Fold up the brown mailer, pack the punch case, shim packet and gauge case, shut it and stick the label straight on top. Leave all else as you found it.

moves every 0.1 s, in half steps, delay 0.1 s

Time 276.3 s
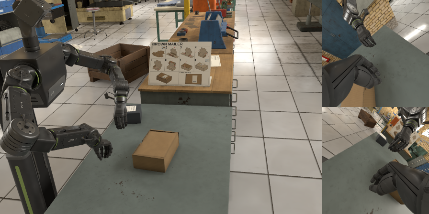C525 R422694546500600500527500596005t513531605i518548606m503548605r490548602l477550592e382619468 L435686600500600500502500600004t512469604i518453606m503452605r489451602l477450592e415633692

B479471533
B486480522
B493490511
hold
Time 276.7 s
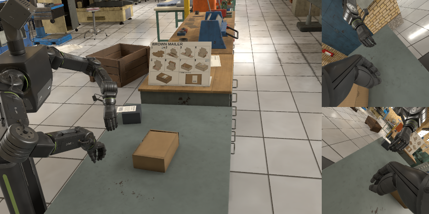C525 R416694543500600500519500598005t513531605i518548606m503548605r490548602l477550592e384619461 L424686597500600500493500600004t512469604i518453606m503452605r489451602l477450592e393633687

hold
hold
hold
hold
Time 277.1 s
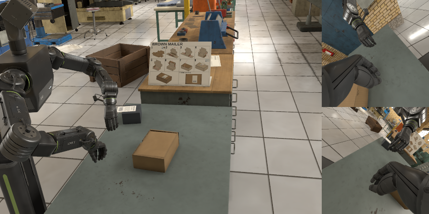C525 R417694543500600500519500598005t513531605i518548606m503548605r490548602l477550592e384619460 L425686598500600500492500600004t512469604i518453606m503452605r489451602l477450592e392633686

hold
hold
hold
Li500499500
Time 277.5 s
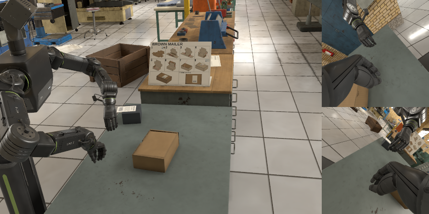C525 R416694543500600500519500598005t513531605i518548606m503548605r490548602l477550592e384619460 L425686597500600500492500600004t512469604i518453606m503452605r489451602l477450592e392633686

Lt500506501i501491501m500496501r500502499
Lt500520503i501477503m500484503r501511490l502506497
Lt500532501i502470501m501474503r502518473l506516485
Lt500534498i502470498m502466500r502513460l507519469
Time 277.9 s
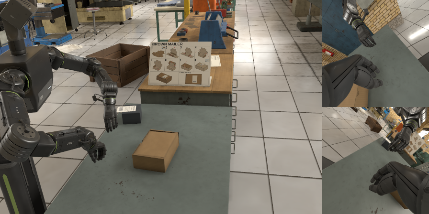C525 R416694543500600500519500598005t513531605i518548606m503548605r490548602l477550592e384619460 L425686597500600500492500600028t512481607i519437609m503443607r490459596l478453590e392633686

Lt500524496i501480496r501503466l503510465
Lm501483497r500496482l500502476
Lr500498494l499498491
Lr500500498l500500498
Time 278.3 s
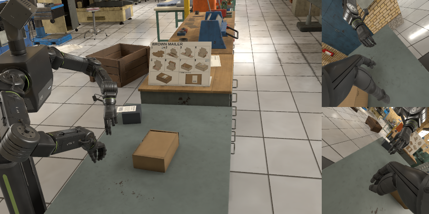C525 R416694543500600500519500598005t513531605i518548606m503548605r490548602l477550592e384619460 L425686597500600500492500600081t512509604i520412605m505412606r492466558l482468553e392633686

L497498506502504498500t500497501i500505501m500503499r500500498l500499497
L493498519510514492500t500491501i500511501m500509500r500500499
L488500534517524485500t500489501i500512500m500511500
L485500552522530479500t500488500i500510499m500512500
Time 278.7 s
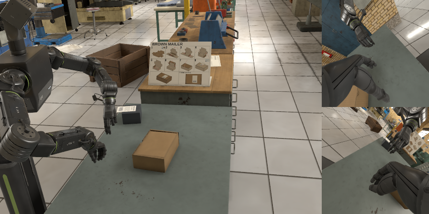C525 R416694543500600500519500598005t513531605i518548606m503548605r490548602l477550592e384619460 L424686599503600503497497600074t512504605i520420606m505417605r492466556l482467550e392632687

L483500566524532480500t500489500i500511500m500512500
L481500574524532480500t500489500i500513500m500512500
L481502576524532480500t500487500i500513500m500512500
L479504575524532480500t500489500i500505500m500511500
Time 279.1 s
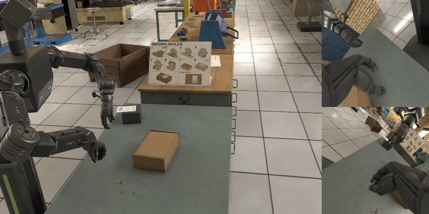C525 R416694543500600500519500598005t513531605i518548606m503548605r490548602l477550592e384619460 L422686611518597515515482597045t512491605i520435605m505432606r492466556l482467550e389628691

L481504574524532478500t500497500i500504500m500505500
L479504574524532478500t500497500m500503500
L479504575524532480500t501497499i500503499m500503499
L481504576524532480500t501500500i500501500m500501500
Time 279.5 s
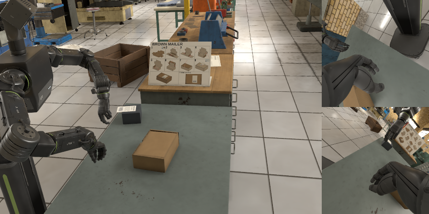C525 R416694543500600500519500598005t513531605i518548606m503548605r490548602l477550592e384619460 L420687625535591523530466589031t512483605i520440605m505439605r492466556l482467550e382623698

L481506576524532480500t500497500i500501500m500502500
L481508576524532480500t501490499i500504500m500504499r500500498l500500498
L479510575524532480500t500499500i500499500m500499500r500500499l500501500
L481512576524532478500m500498500r500500501
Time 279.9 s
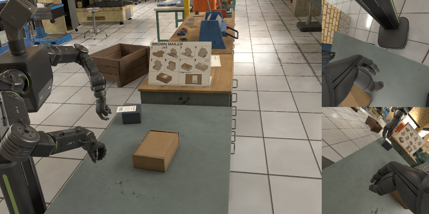C525 R416694543500600500519500598005t513531605i518548606m503548605r490548602l477550592e384619460 L417688639551582527541449576022t513477604i520443605m505443605r492466555l482467549e373617703

L481514576524532478500r500500501l500500501
L481514576524530480500i500499500
L481514576526530480500
L481514576526532478500
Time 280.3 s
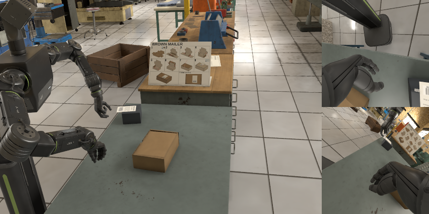C525 R416694543500600500519500598005t513531605i518548606m503548605r490548602l477550592e384619460 L415690652566570526547434559028t513481604i520440605m505440605r492466556l482467550e362612707

L481516576524532478500
L481516576524532478500
L479518575524532480500
L481518576524532480500
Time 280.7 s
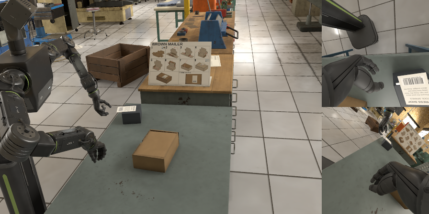C525 R416694543500600500519500598005t513531605i518548606m503548605r490548602l477550592e384619460 L412692666580557522546420538029t513481604i520440605m505440605r492466556l482467550e353605709

L483518576524532478500
L483516572524532478500
L483516564524532480500
L485512552524532480500
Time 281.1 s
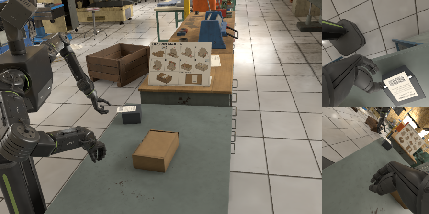C525 R416694543500600500519500598005t513531605i518548606m503548605r490548602l477550592e384619460 L410695679590543512541410517029t513481604i520440605m505440605r492466556l482467550e347600709

L487510538521528481500
L492506521514518488500
hold
hold
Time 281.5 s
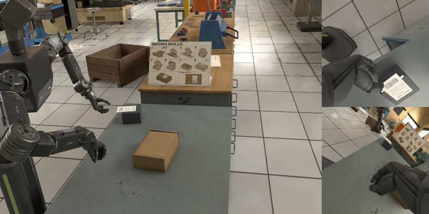C525 R416694543500600500519500598005t513531605i518548606m503548605r490548602l477550592e384619460 L408697685594533502533406501029t513481604i520440605m505440605r492466556l482467550e345599709

L498498500500500498500
hold
hold
hold
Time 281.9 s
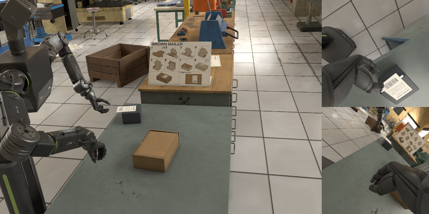C525 R416694543500600500519500598005t513531605i518548606m503548605r490548602l477550592e384619460 L408697685595533502533405501029t513481604i520440605m505440605r492466556l482467550e345599709

hold
hold
R498500498
L500500498
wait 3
R498498498 L526516500501502492500
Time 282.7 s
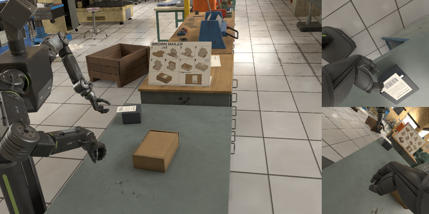C525 R416694543500600500519500598005t513531605i518548606m503548605r490548602l477550592e384619460 L409697685595532502532405501029t513481604i520440605m505440605r492466556l482467550e345599709

L554532503500502486500
L566534503500500488500
R500500500 L560522502
L547508500500500498500
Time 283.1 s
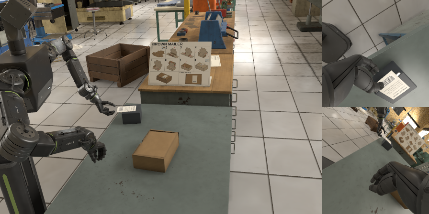C525 R417694543500600500519500598005t513531605i518548606m503548605r490548602l477550592e384619460 L418702685596527501527404500029t513481604i520440605m505440605r492466556l482467550e350605709

L533500498
L516498499
L506498499
hold
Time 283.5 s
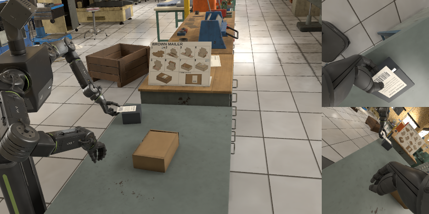C525 R416694543500600500519500598005t513531605i518548606m503548605r490548602l477550592e384619460 L423702685597526501526403500029t513481604i520440605m505440605r492466556l482467550e353608708

hold
hold
Lt500495500i500504500m500505500
hold
Lt500495500i500504500m500505500
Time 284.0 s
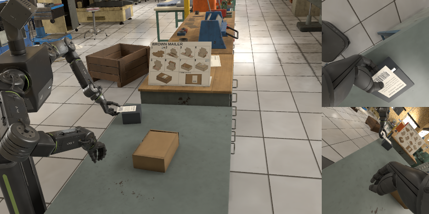C525 R417694543500600500519500598005t513531605i518548606m503548605r490548602l477550592e384619460 L423702685597526501526403500024t513479604i520442605m505442605r492466556l482467550e353608708

Lt500496500i500504500m500505500
Lt500496500i500504500m500505500
Lt500496500i500504500m500505500
Lt500496500i500504500m500505500
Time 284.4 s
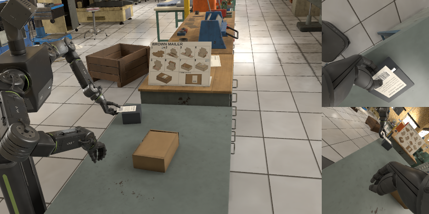C525 R417694543500600500519500598005t513531605i518548606m503548605r490548602l477550592e384619460 L423702685597526501526403500014t513474604i520447605m505449605r492466556l482467550e353608708

Lt500496500i500504500m500505500
Lt500496500i500505500m500505500
Lt499496500i500505500m500505500
Lt499495500i500505500m500505500
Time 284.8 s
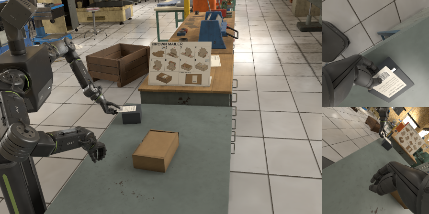C525 R417694543500600500519500598005t513531605i518548606m503548605r490548602l477550592e384619460 L423702685597526501526403500003t513469605i520452605m505455605r492466556l482467550e353608708

Lt500495500i500505500m500503500
L498494498t501495498i500502499m500502498
L494488499t502483493i498507497m499508495r500500498l501500498
R512494502502502500500 L490480498t503473486i497511494m499514491
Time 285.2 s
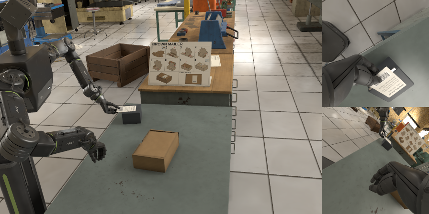C525 R417694543500600500519500598005t513531605i518548606m503548605r490548602l477550592e384619460 L423702685597526501526403500000t513466605i520456605m505456605r492466556l482467550e353608708

R536488504504506499500 L482472499t504471484i497513493m499516490r500500497
R565478509507508497500 L474464498i496514493l501500498
R593472514507510497500 L468460498i497515493r500500498
R611470517507510497500 L462452499r500500498l500500498
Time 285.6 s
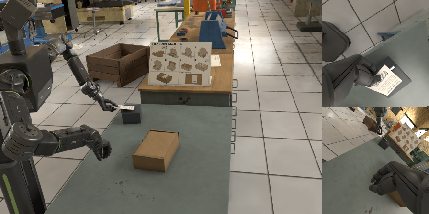C525 R424692544501600503522497598005t513531605i518548606m503548605r490548602l477550592e386619461 L420697685596526501526404500000t514464604i520456605m505458605r492466553l483467547e350604709

R621472519509510497500 L452440498t502472484i495513493r500500498l500500498e440448498
R623476517509510497500 L467442480500502500500
R625484518509510495500 L503456448500504500500i496514492r500500498l500500498
R625490518507512495500e558514555 L536472419500508502500
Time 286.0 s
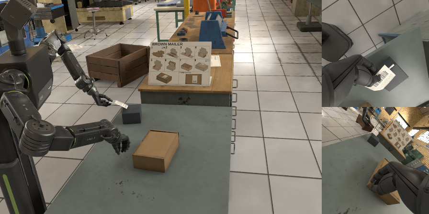C525 R446688548502600507527493596005t513531605i518548606m503548605r490548602l477550592e395620467 L414687683596527501527404500000t513464604i518456605m505458604r492466550l482467545e341596709

R628496520507512495500e560516563 L560480401501510504500
R625498518507512495500 L565484394501512504500t502473485m499514492r500499498l500499499
R615498518507512495500 L566484390501512504500
R597498515507512495500 L564484389499510504500
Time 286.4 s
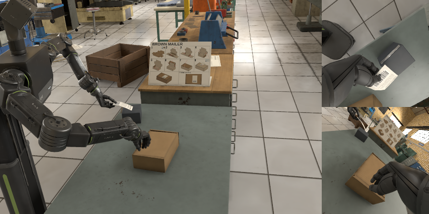C525 R468687551504599512534488593005t513531605i518548606m503548605r490548602l477550592e405623478 L424684666596529496529404498000t514464604i520456605m505458605r492466548l482466544e349602709

R578498509507510495500 L564484389499510504500
R552500505507508497500 L566486390499510504500
R526502502 L566488390501510504500t501473485m498514491r499499499l500499499
L566492390501510504500e612554450
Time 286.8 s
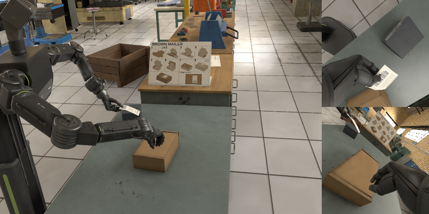C525 R482687553506599516538483591005t513531605i518548606m503548605r490548602l477550592e411627487 L436682647594532490531405496000t514464604i520456605m505458605r492465548l482466543e365614706

R500500498500502498500 L566494390501510504500
L566496390501510504500
L566498390499510504500
L565498392499510504500
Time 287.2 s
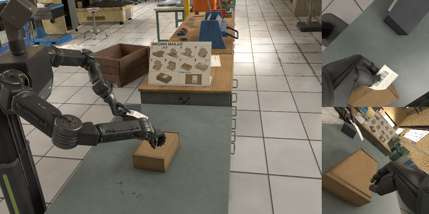C525 R483687553506599516539483590005t513531605i518548606m503548605r490548602l477550592e412627488 L448681627593535485534406493000t513464604i520456605m506458605r491465547l482465543e385624696

L565498392499510504500
L565498392501512504500
L563500391501512504500
L563498395499510504500
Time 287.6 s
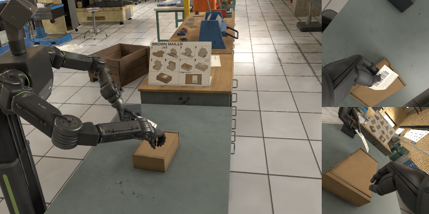C525 R483687553507599516539483590005t513531605i518548606m503548605r490548602l477550592e411627488 L461682608590537479536407491000t513464604i520456605m506458605r491465547l482465543e401629681

L557498402499510504500
L551498415499510504500
L540500432499510504500
L526500454500508502500
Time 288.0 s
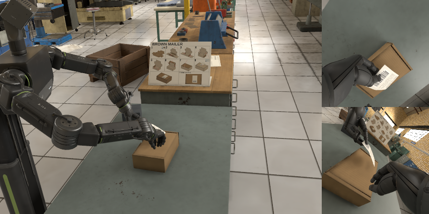C525 R483687553506598516539483590005t513531605i518548606m503548605r490548602l477550592e411627488 L471682590588540473538408488000t513464604i520456605m506458605r491465547l482465543e412630665

L514498478
L503498494500502500500t500473485i497514494r500499500
hold
hold
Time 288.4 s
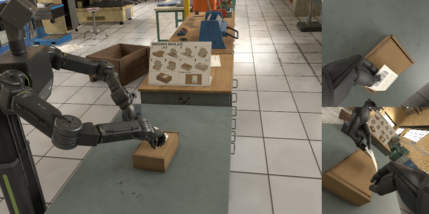C525 R483687553507598516539483590005t513531605i518548606m503548605r490548602l477550592e411627488 L474682586587541471539409487000t513464604i517456605m506459605r491464547l482465543e414630659

Lt500474485i500517491
hold
hold
R497496504 L497500504i498513493
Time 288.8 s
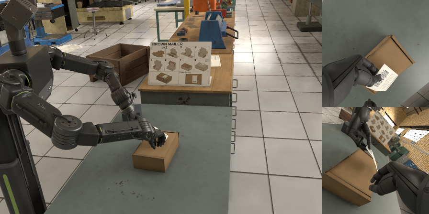C525 R483687553506598516539483590005t513531605i518548606m503548605r490548602l477550592e411627488 L474682586587541471539409487000t514465604i519457605m506459605r491464547l482465543e414630659

Lt498472484i497511494
Li498513494
L498498502t499474485i499516492
Li498515493
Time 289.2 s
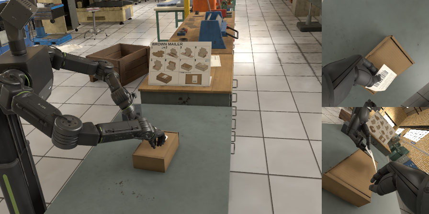C525 R483687554506598516539483590005t513531605i518548606m503548605r490548602l477550592e412627488 L474682586587541471539409487000t513464604i517456605m506459605r491464547l482465543e414630659

hold
L498500502502502498500t498473485i497512494m498514491
L500504500511504496500
L500510500522508492500
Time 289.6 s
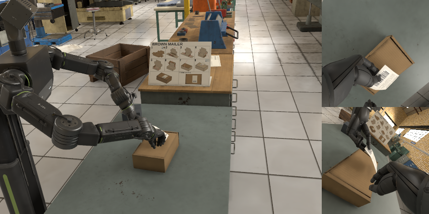C525 R483687554506598516539483590005t513531605i518548606m503548605r490548602l477550592e412627488 L474682586587541471538409486000t513465604i519457605m505459605r491464547l482465543e414630659

L500516498531512487500
L498520498531512487500
L496528499522508492500
L496538501512504500500
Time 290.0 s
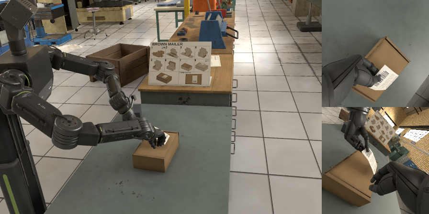C525 R483687553506598516539483590005t513531605i518548606m503548605r490548602l477550592e412627488 L474685586587539472530410468000t513465604i519457605m505459605r491464547l482465543e416630655

L491542503508500512500
R501498508 L491540505507500519500
R516500537 L489530502508500524500
R532504573498500498500e538504574 L491522503508500526500
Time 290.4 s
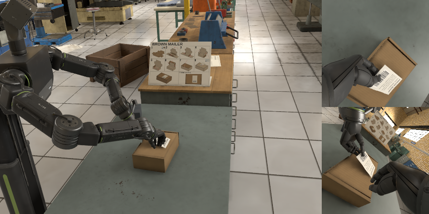C525 R484687555506598516539483590005t513531605i518548606m503548605r490548602l477550592e412627490 L473693586583549474538415463000t513465604i519457605m505459605r491464547l482465543e416632651

R538516598e543510601 L493516503508500526500e512484476
R535530603e537518612 L495514503506500523500e517476474
R527544590e525528614 L495508503505500515500e513480482
R519552568e514532608
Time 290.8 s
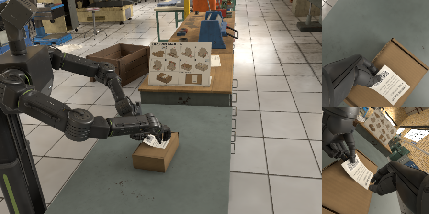C525 R490691570507599516539483591005t513531605i518548606m503548605r490548602l477550592e418629503 L472697587576560476548422459000t513465604i519457605m505459605r491464547l482465543e418630648

R509552544e503530588
R504546525
R498530512 Lt497473485
hold
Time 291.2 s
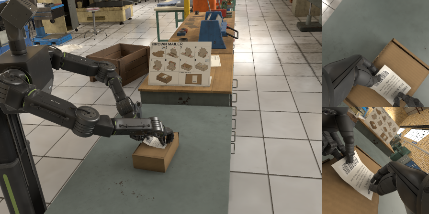C525 R492699578507598516539483590003t513532604i518548606m503548605r490548602l477550592e419634518 L472697587575562476549424459000t513465604i519457605m505459605r491464547l482465543e419628647

hold
hold
Rt500497501 Lt498480490i498509496m499511493
Rt500496501 Lt499493497i500503499m500504498
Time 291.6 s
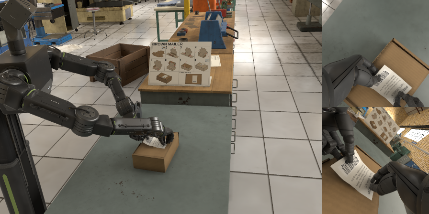C525 R492699577507599515539483590003t512533604i518548606m503548605r490548602l477550592e419634520 L471697586575562476549424458000t512465604i519457605m505458605r491464547l482465543e419629647

Lt500501500i500499500m500499500
Lt500501500i500499500m500499500
Rt501496502 Lt499501500i500498500m500498500
Lt499502500i500498500m500497500
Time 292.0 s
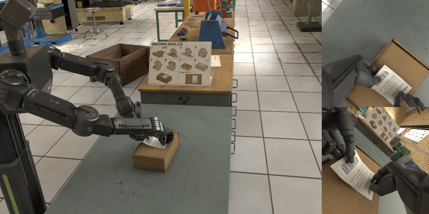C525 R492699578507599515539483590003t512532604i518548606m503548605r490548602l477550592e420634520 L471697586575562476549424459000t513467604i519454605m505457605r491464547l482465543e419629647

Rt501495502 Lt499506500i500494500m500492500r500501501l500500501
Lt500510500i500491500m500486500r500500503
Lt500508501i500491500m500486500r500501503l500502504
Rt500494502 Li500493500m500488499r500501506l500501503
